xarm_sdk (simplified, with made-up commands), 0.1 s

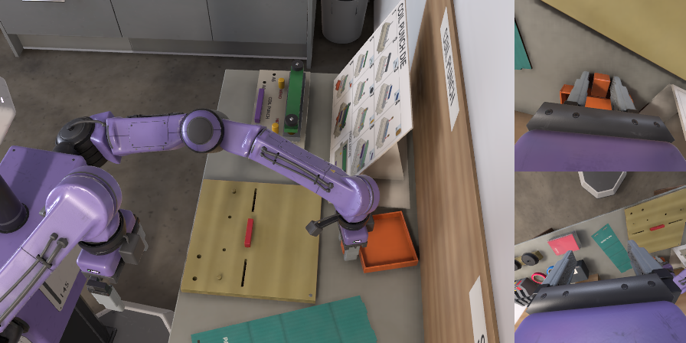R 346 -101 354, 0 1 -100, 1 100 1, 94. L 677 210 -2, 0 0 -100, -36 93 0, 41. Base. Camera 677 -423 1148, -18 56 -81, 97 23 -6
right.set_servo_cartesian([346.2, -100.7, 353.7, 179.2, 0.1, 179.5])
right.set_gripper_position(850)
left.set_servo_cartesian([677.4, 209.8, -1.7, 180.0, 0.1, -158.9])
left.set_gripper_position(369)
base.move(0.0, 0.0, 0.0)

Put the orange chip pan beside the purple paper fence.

right.set_servo_cartesian([346.0, -100.5, 353.8, 179.2, 0.1, 179.5])
left.set_servo_cartesian([676.7, 209.2, -1.8, 180.0, 0.1, -158.9])
left.set_gripper_position(8)
base.move(-0.2, 0.0, 0.0)
